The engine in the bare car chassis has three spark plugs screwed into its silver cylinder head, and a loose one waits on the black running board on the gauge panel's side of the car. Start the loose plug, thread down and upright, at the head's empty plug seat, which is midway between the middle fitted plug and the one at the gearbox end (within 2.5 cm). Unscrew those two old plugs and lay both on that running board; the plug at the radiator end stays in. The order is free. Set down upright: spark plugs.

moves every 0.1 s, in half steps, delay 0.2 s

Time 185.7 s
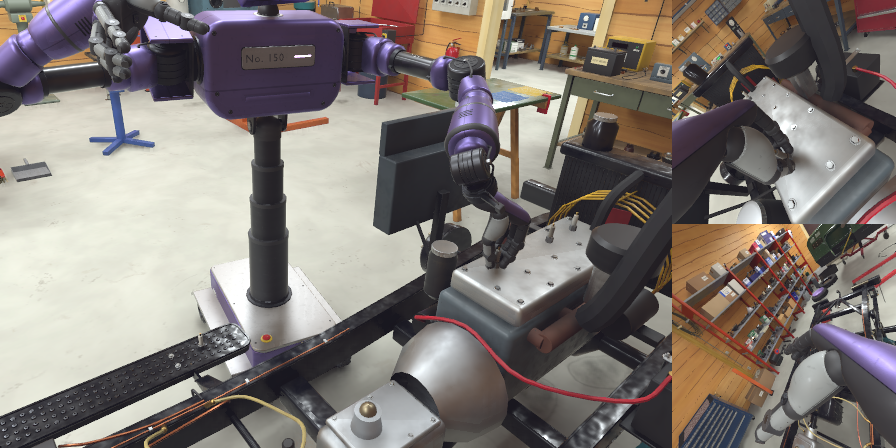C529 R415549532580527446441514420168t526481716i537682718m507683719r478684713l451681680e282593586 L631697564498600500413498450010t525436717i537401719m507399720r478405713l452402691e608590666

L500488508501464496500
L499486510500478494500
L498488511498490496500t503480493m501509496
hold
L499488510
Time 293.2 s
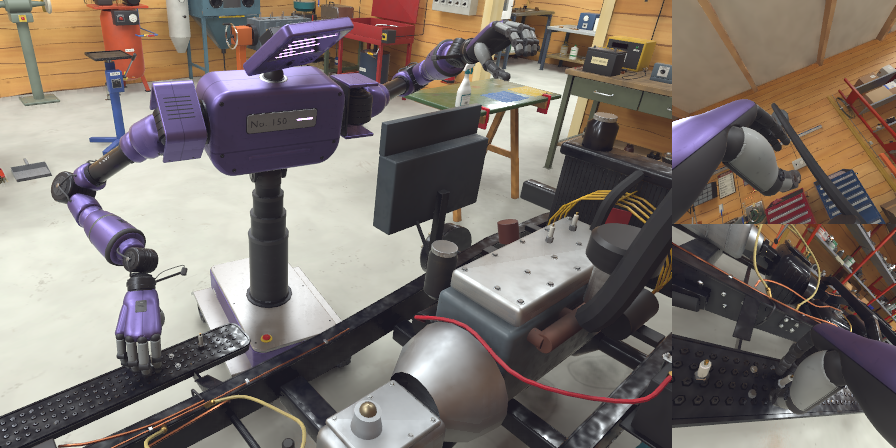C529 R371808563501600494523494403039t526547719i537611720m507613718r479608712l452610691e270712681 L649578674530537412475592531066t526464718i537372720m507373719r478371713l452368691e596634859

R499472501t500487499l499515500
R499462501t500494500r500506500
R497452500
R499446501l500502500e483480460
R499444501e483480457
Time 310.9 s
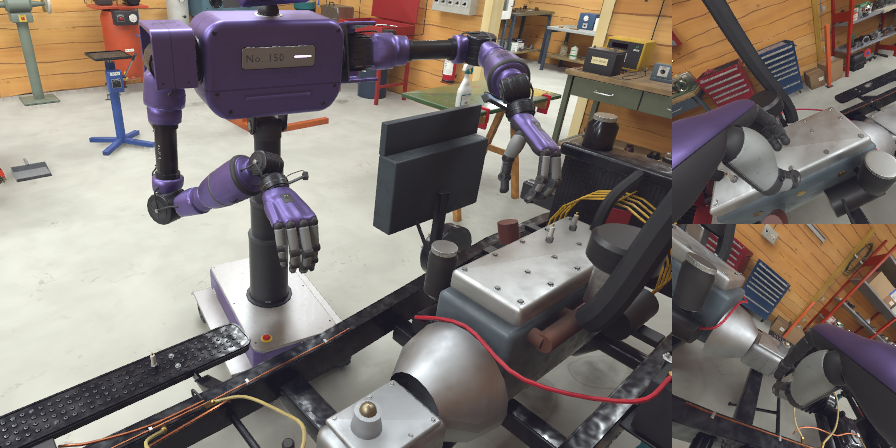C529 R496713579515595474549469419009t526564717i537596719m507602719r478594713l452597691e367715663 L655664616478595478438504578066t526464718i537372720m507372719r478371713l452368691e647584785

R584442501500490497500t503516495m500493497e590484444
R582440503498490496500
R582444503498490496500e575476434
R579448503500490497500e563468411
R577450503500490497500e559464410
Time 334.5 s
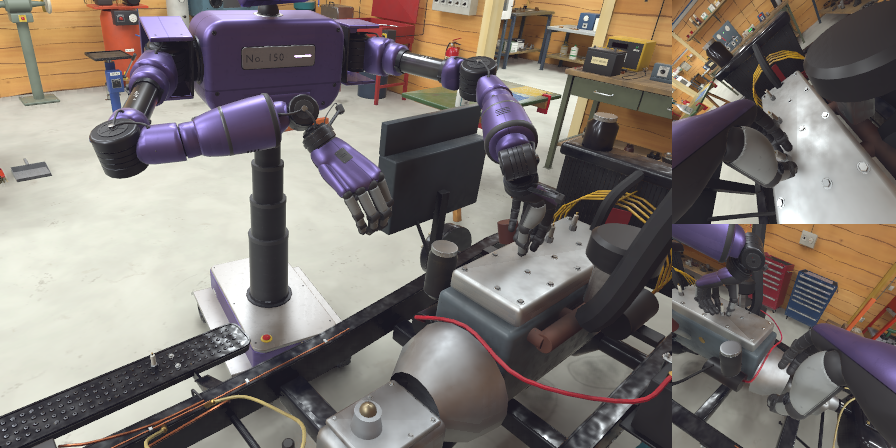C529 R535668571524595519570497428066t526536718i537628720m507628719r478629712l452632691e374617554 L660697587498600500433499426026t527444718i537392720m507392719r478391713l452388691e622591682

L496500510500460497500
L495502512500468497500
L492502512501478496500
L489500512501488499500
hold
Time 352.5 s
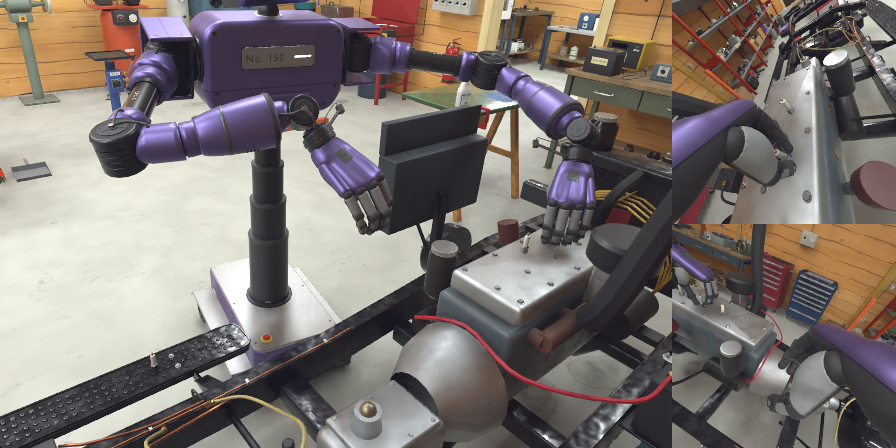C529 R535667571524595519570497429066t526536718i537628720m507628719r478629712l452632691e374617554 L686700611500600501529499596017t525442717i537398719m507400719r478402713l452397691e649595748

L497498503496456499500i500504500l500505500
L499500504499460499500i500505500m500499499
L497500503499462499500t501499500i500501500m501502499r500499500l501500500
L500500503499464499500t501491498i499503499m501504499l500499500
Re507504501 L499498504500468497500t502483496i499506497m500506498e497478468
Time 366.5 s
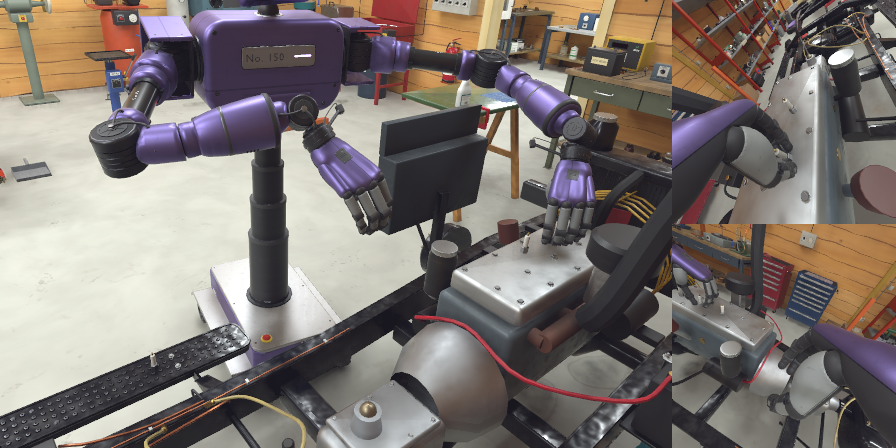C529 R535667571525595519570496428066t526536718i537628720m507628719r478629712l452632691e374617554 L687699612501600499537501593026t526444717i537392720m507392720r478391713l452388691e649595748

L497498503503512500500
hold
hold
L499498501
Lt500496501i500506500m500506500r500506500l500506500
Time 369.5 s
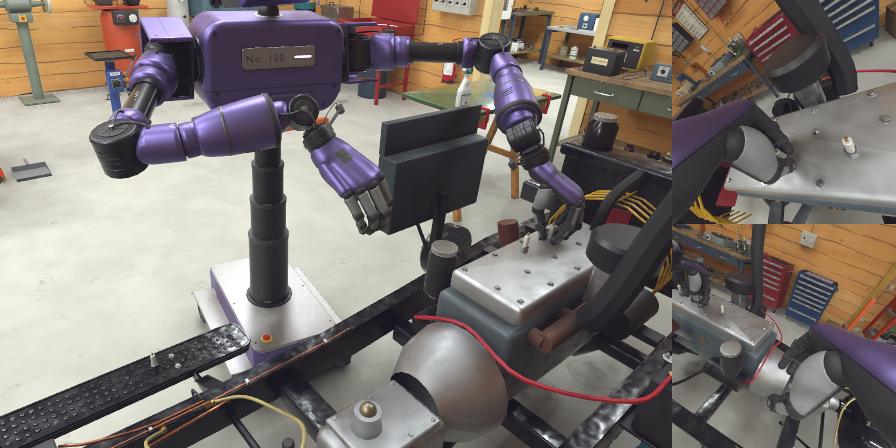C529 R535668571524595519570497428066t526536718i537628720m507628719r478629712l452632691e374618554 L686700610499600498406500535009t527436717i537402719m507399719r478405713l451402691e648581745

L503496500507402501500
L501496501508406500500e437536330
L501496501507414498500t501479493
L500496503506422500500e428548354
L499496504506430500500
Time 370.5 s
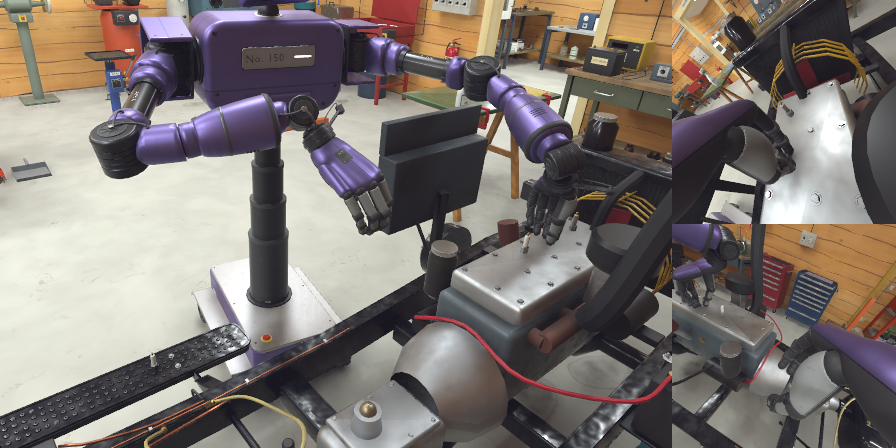C529 R535667571524595519570497428066t526536718i537628720m507628719r478629712l452632691e374618554 L688699610499600500461499408010t526437717i536403719m507399720r478406713l451402691e627592688

hold
L493488507
hold
Lt501483495i500508498m500507497
L495492506500504500500t500494498i500503499m500503499
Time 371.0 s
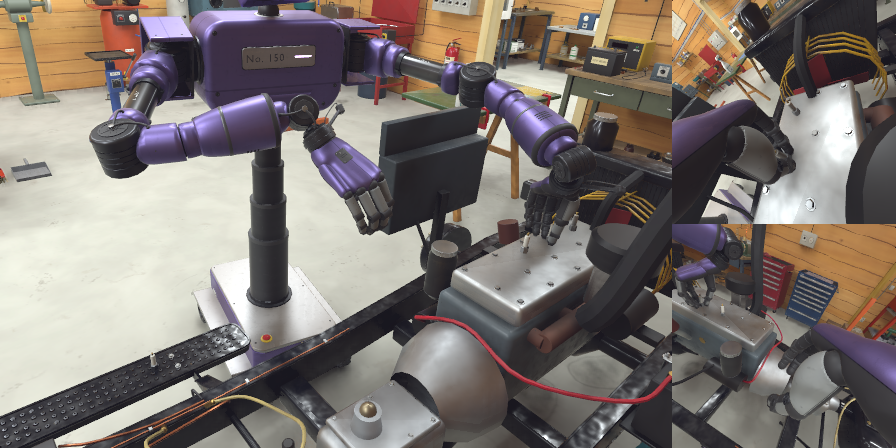C529 R535667571524595519570497429066t526536718i537628720m507628719r478629712l452632691e374617554 L688699610499600500471500404010t526437717i537403719m507399720r478406713l451402691e622596682

L495496506500512500500t500501500i500499500m500499500r500499500l500499500
L496496504500524500500t500502500i499498500m500498500r500498500l500498500
L497498503499534501500t499503500i500497500m500496500r500496500l500496500e502498504
L497498503499544501500t499504500i500496500m500496500r500495500l500495500
L496498502499554501500t499506500i500493500m500495500r500487500l500489500
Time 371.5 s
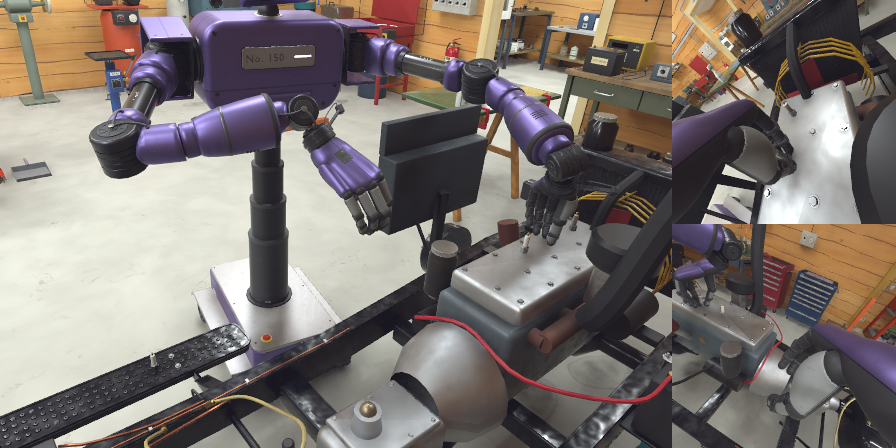C529 R535667571524595519570497429066t526536718i537628720m507628719r478629712l452632691e374618554 L688699610500600501456501410015t527440718i536400719m507397720r478403713l451400691e627592688

L496496502499564501500t500505500r500489500l500489500e526478543
L496498504499570501500t500502500
L494496503499580504500
Re507506501 L494498503499592504500t500499500e537486586
L496498504497600503500m500500499
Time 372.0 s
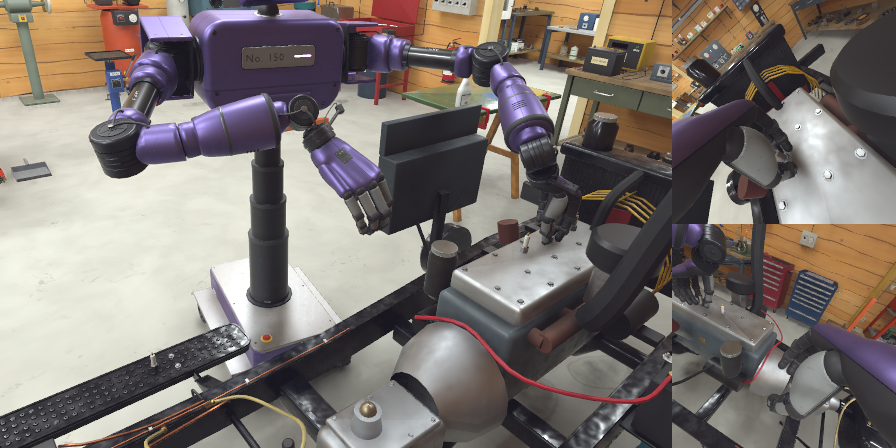C529 R535667571524595520570497429066t526536718i537628720m507628719r478629712l452632691e374617554 L688699610501600501415501448027t526445718i537393719m507392720r478391713l451388691e636583704

L495498506497602503500e534496611
L493498507496598504500e526504601
L496498507496586504500e519512586
L496496507494576503500e512518566
L497496506494568503500i500499500e506510546
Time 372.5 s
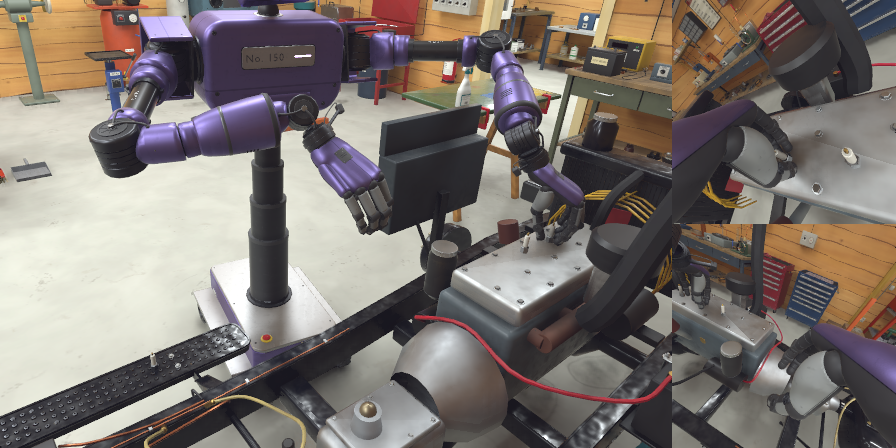C529 R535668571524595520570497429066t526536718i537628720m507628719r478629712l452632691e374617554 L686699610501600503411499545026t526444718i536393719m507392719r478391713l451387691e648578741

L497500509494558503500
L500498506494550503500r500501500
L502498507494544503500
L502498504494538503500e503534494
L502498504496534502500
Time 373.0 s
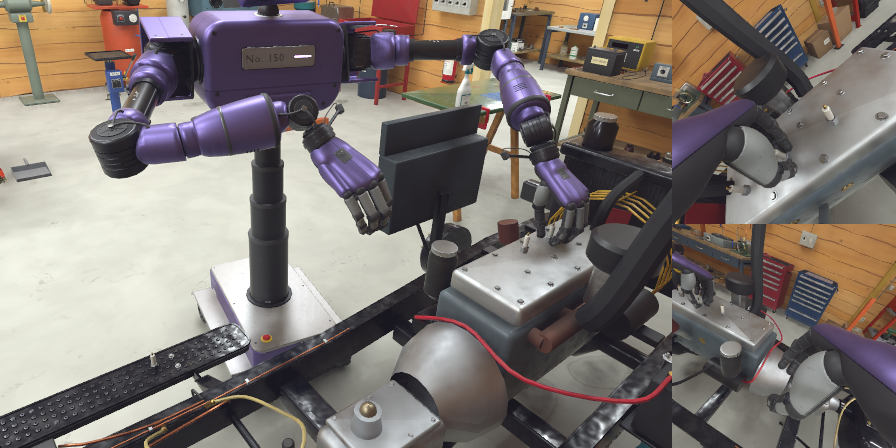C529 R535667571525595519570496429066t526536718i537628720m507628719r478629712l452632691e374617554 L686699611501600503446498584026t526444718i536392719m507392719r478391713l451387691e649579753

L500498506496532502500
L502496504496532502500
L502496504499532501500
L502498504499532501500
L500498503497534503500
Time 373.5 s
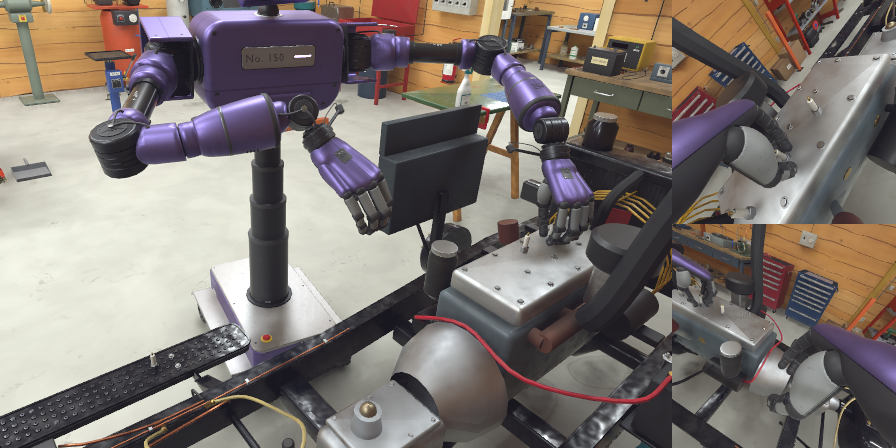C529 R535667571525595519570496428066t526536718i537628720m507628719r478629712l452632691e374617554 L686699611501600501482499598026t526444718i536392719m507392719r478392713l451387691e650586757

L500498506499536501500
L500498506499540501500
L500500503499546501500e493536422
L500500503500552503500
L499498501501550501500
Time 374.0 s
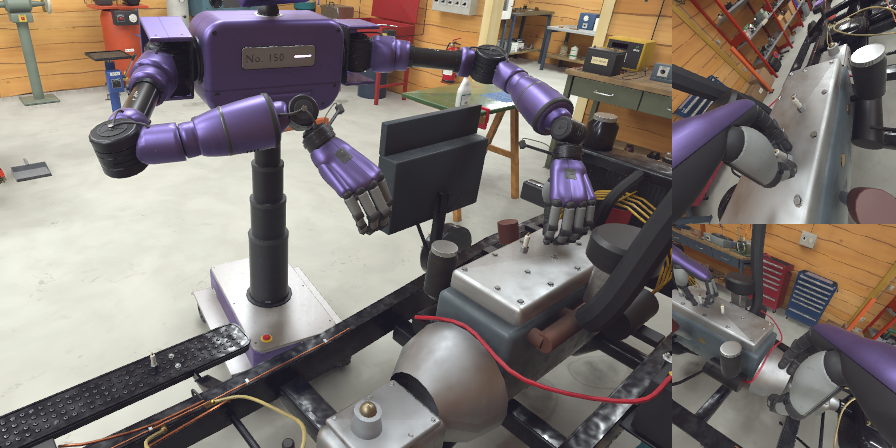C529 R535667571525595519570496428066t526536718i537628720m507628719r478629712l452632691e374617554 L686699612501600500517500599026t526444718i536392719m507392719r478392713l451387691e649593754

L497500503501540501500
L497500503501528501500
hold
hold
L497498503503498500500
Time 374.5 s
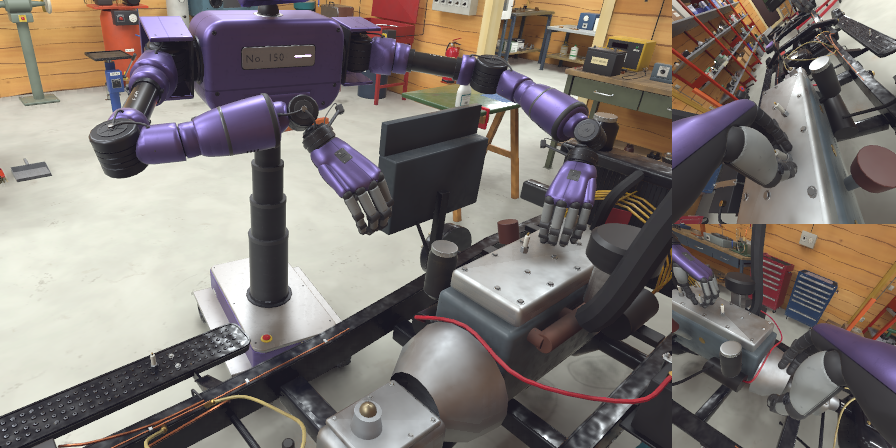C529 R535667571525595519570496428066t526536718i537628720m507628719r478629712l452632691e374617554 L686699612500600498553502585026t526444718i536392719m507392719r478392713l451387691e648599741

hold
L499496501
L500496503501498499500t500495500i500504500m500504500r500506500l500506500
L499496501501494499500
L497498503500490500500i500504500m500504500r500506500l501506500
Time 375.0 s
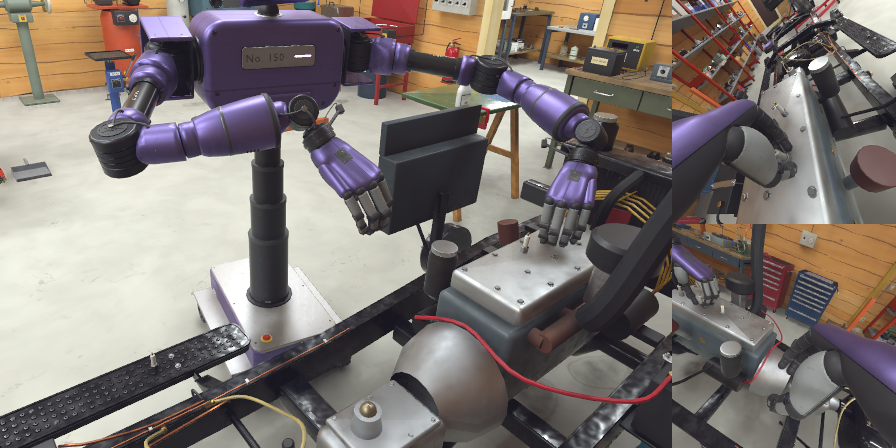C529 R535667571524595519570497429066t526536718i537628720m507628719r478629712l452632691e374617554 L687699612500600500552500585025t526443718i536393719m507393719r478393713l451388691e648599739

L497498503500486500500t500496500i500504500m500504500r500506500l501506500
L499496504500478500500t500501500i500504500m500504500r500506500l500506500
L497496500497468500500i500505500m500504500r500506500l500506500e500492508
L497496500497458500500t500502500i500505500m501500500r500506500l500506500
L499496504499452499500i500505500m500499500l500506500
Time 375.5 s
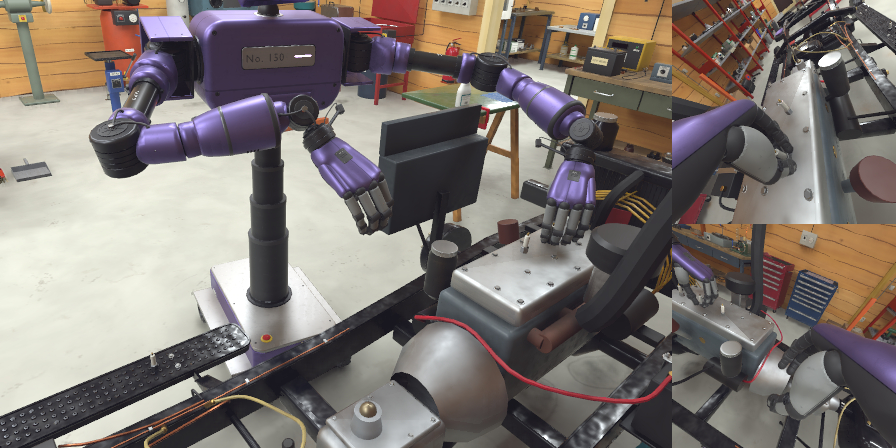C529 R535667571524595519570497429066t526536718i537628720m507628719r478629712l452632691e374617554 L686699612500600501539499592015t526440718i536399719m507398719r478402713l452398691e648598743

L499496504499452499500t500497499i500501499m500501499r500500499l500501500
L497496503496458499500t501488497i500504498m500505499
L500496503496460499500t502481495i499508497m500507498
L500496503499464499500t502479493i499511496m500508497e499480480
L499496501499466499500
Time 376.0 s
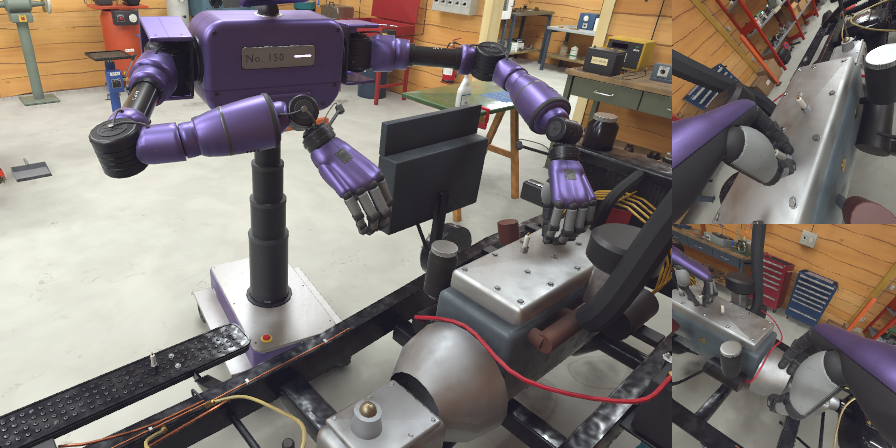C529 R535667571524595519570497429066t526536718i537628720m507628719r478629712l452632691e374617554 L686700611500600501497499600011t527438717i537402719m507398720r478405712l452402691e650590755

L499496501500468497500t501480494i499512496m501508497r500501500l500501500
L499496501501468499500
L499496501501466499500
L499496501500464500500
L499496501500462500500e500508456
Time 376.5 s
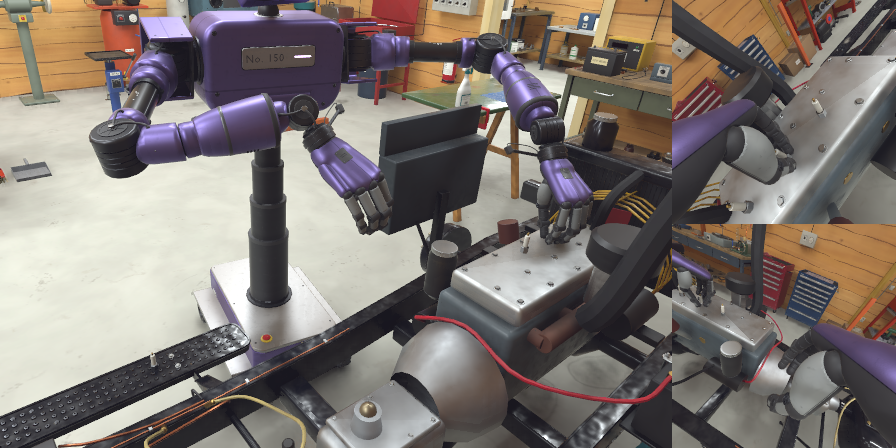C529 R535667571524595519570497429066t526536718i537628720m507628719r478629712l452632691e374617554 L686699611500600500460500592009t528436717i536402719m507399720r478406712l452403691e649583757

L499496501503460500500
L499498501503454500500
L500498500503446500500t499481494
L500496500503438500500
L500496500503430500500e488498393
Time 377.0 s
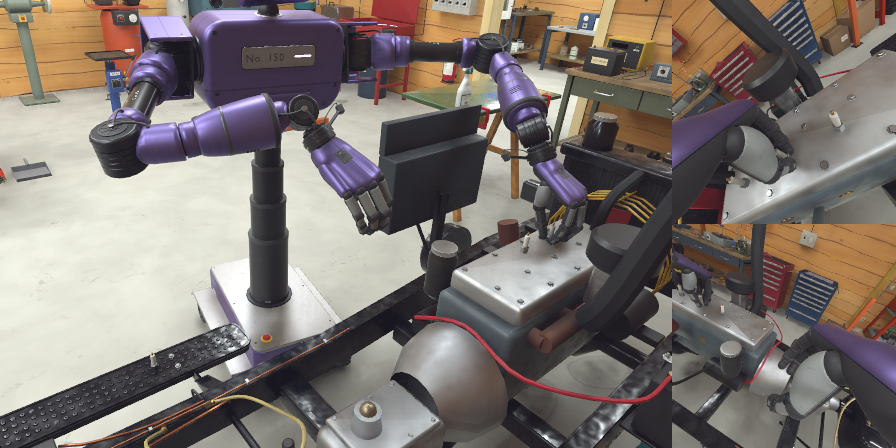C529 R535668571524595519570497429066t526536718i537628720m507628719r478629712l452632691e374617554 L686699610499600499429500570009t528436717i536402719m507399720r478406712l452403691e649583755

L501498499504420498500
L501498499506412500500e472504345
L503498500507406501500
L503496500507402501500
L501498501508406500500e439534328
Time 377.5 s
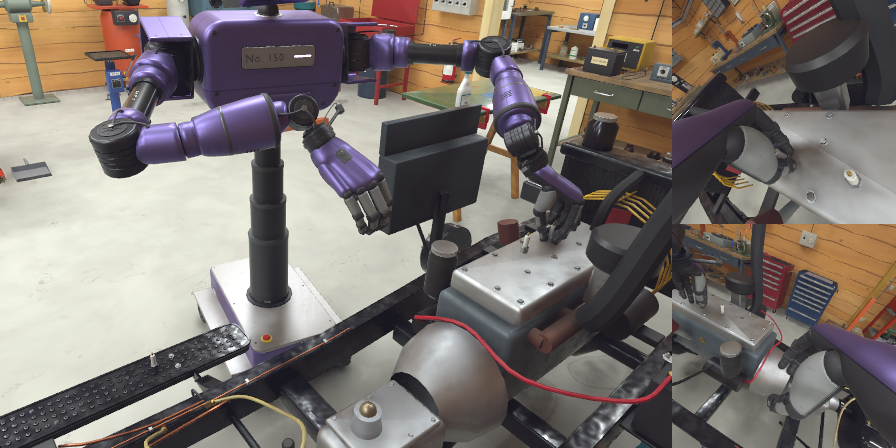C529 R535667571524595519570497428066t526536718i537628720m507628719r478629712l452632691e374617554 L687699610499600497400499502009t527437717i536403719m507399720r478406712l452403691e647583735

L500498503507412498500
L499498504506422500500e428540348
L499498504506430500500
L499496504504438498500
L497496506503446497500
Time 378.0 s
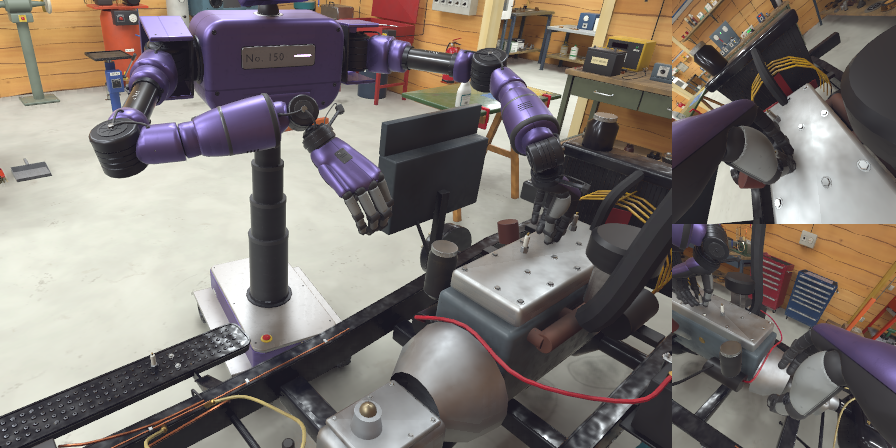C529 R535667571525595519570496428066t526536718i537628720m507628719r478629712l452632691e374617554 L688699610499600499438499422009t526437717i536404719m507399720r478406712l452403691e633589697

L496492507501458499500
L495488509501468499500
L492488509501482499500
hold
hold
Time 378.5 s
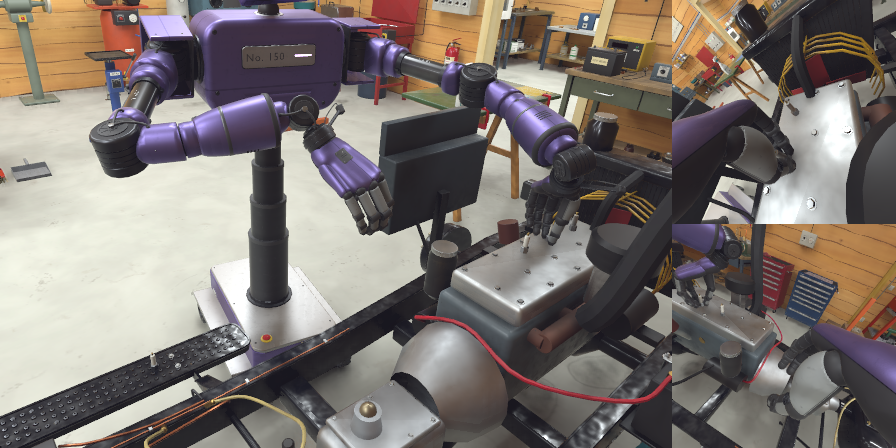C529 R535668571524595519570497428066t526536718i537628720m507628719r478629712l452632691e374617554 L688699610498600500472500404009t527437717i536403719m507399720r478406712l452403691e622597682

L493492507500510497500t500483495i500509497
L495496506499516499500t500493498i500504499m500503499
L496496504500526500500t500501500i500499500m500499500e491502489
L497498503499536501500t499502500i499498500m500498500r500498500l500498500
L497498500499548501500t499503500i499497500m500496500r500496500l500496500
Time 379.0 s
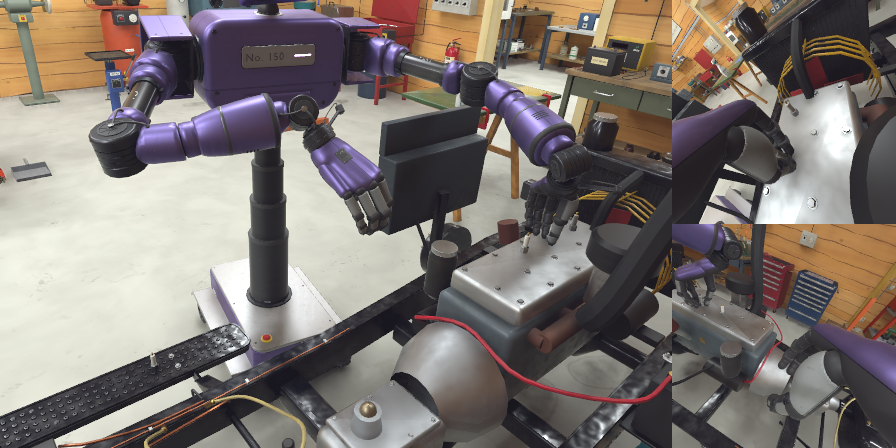C529 R535667571524595519570497429066t526536718i537628720m507628719r478629712l452632691e374617554 L688699610500600500462500407011t528438718i537403719m507399720r478406712l452403691e626594687

L496498502500556503500t499504500i500496500m500495500r500495500l500495500
L496496502500564503500t499507500i500491500m500494500r500487500l501490500e523484537
L494498500500572503500t499504500l500489500
Re507504501 L496498502499584501500i500495500m500499499l500491500e534478570
L493498504497594503500
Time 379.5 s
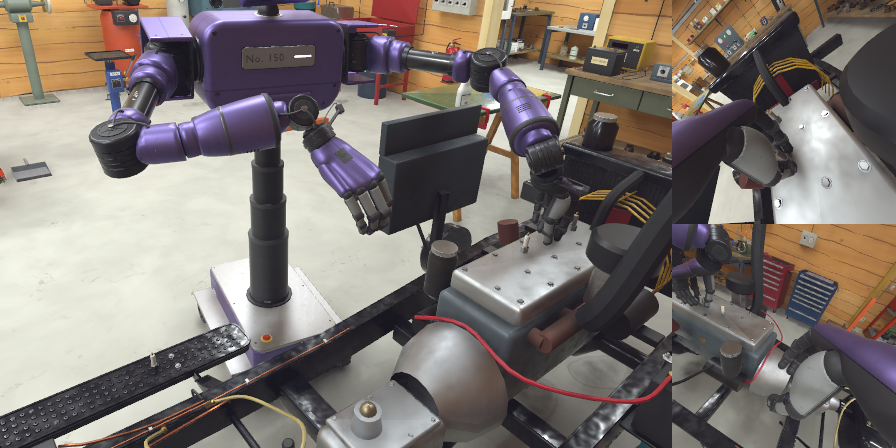C529 R535667571524595519570497429066t526536718i537628720m507628719r478629712l452632691e374617554 L688699610501600501419501441026t526445718i536393719m507391720r478394712l453392691e637585705

L493496507499600504500t500499500e538490609
L493498507499602504500e532496612
L493498504496598504500e525502602
L492498506494588503500e519514586
L495496509494576503500e511514570
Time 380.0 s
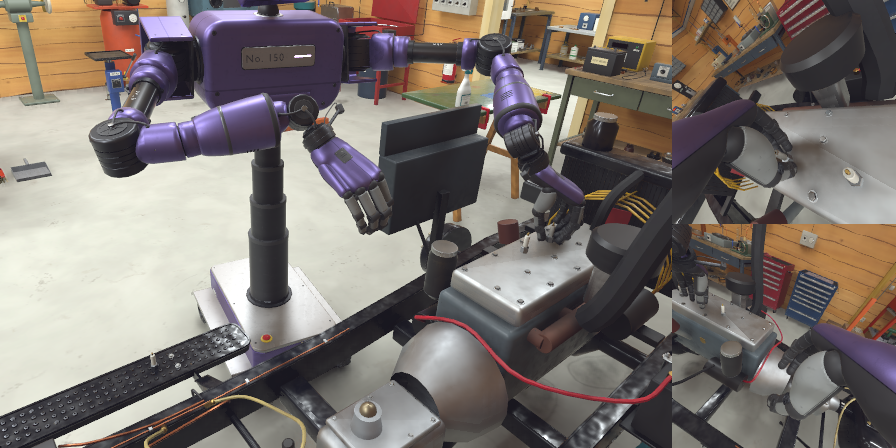C529 R535667571524595519570497429066t526536718i537628720m507628719r478629712l452632691e374617554 L687699610501600503405500531026t526444718i536392719m507392719r478391712l452388691e647580737

L496496507493568504500e506508546
L496500507494560503500
L497496506494550503500
L496498507496544502500
L497496506494540500500
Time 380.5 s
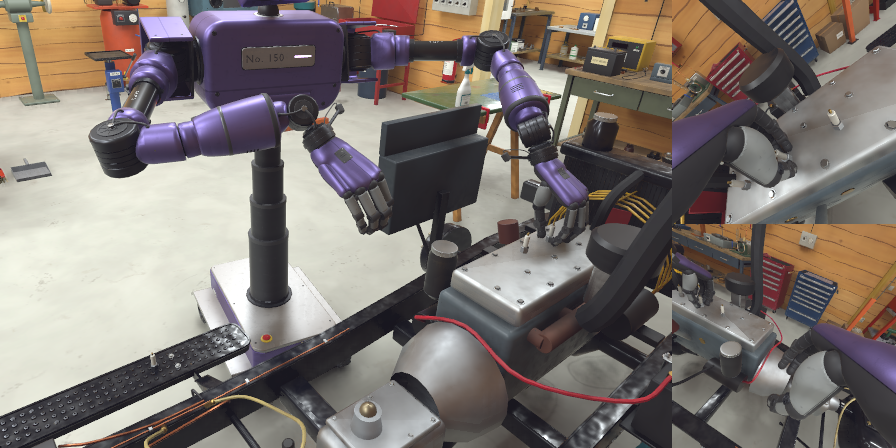C529 R535667571524595519570497429066t526536718i537628720m507628719r478629712l452632691e374617554 L686699611500600503442498582026t526444718i536392719m507392719r478391712l452388691e649581753

L499498504496536502500
L499498504496534502500
L500496503496534502500
L500498506499534501500
L499496504499534501500
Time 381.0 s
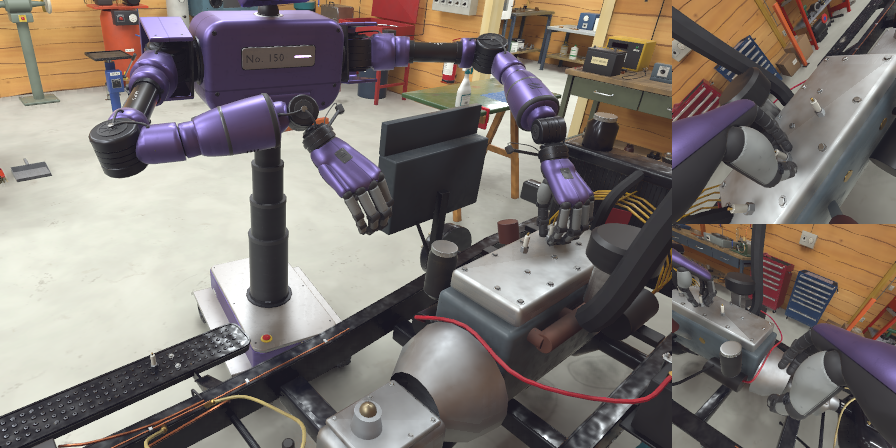C529 R535667571524595519570497428066t526536718i537628720m507628719r478629712l452632691e374617554 L686699611501600501473499596026t526444718i536392719m507392719r478391712l452388691e649583757

L497498503496536502500e498532458
L499498504497538500500
L500496506499540501500
L499498504500546503500
L497502503500552503500
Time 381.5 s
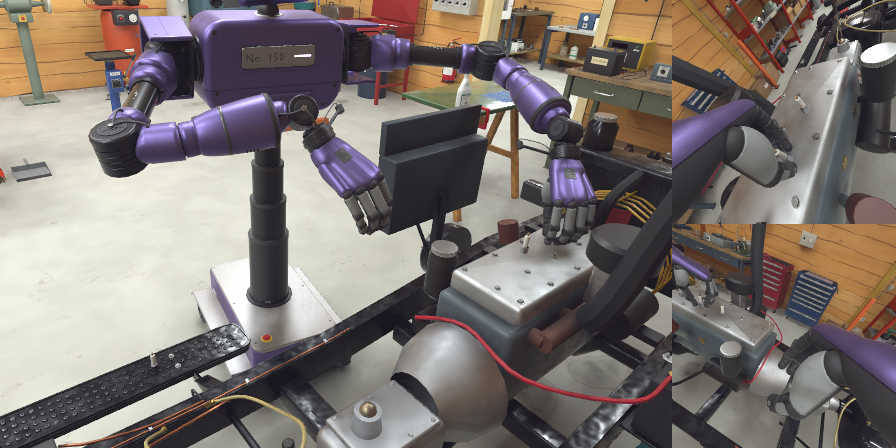C529 R535667571525595519570496428066t526536718i537628720m507628719r478629712l452632691e374617554 L686699611501600500509500600026t526444718i536392719m507392719r478391712l452388691e650590755

L497500503500550500500
L497500503500540500500
L497498503503526500500
L497500503503512500500
L497498500503502500500
